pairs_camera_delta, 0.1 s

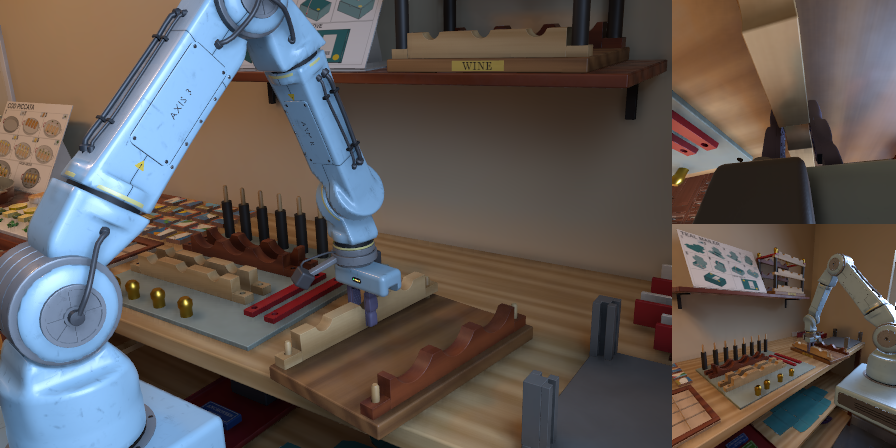R 36 139 1034, 8 95 31, 68 18 -71, 22. Camera 492, -6 -95 -30

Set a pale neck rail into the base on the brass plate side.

position x=+0 y=+6 z=+1 rotation rx=-0.4 ry=+0.0 rz=+0.4 grip=-22
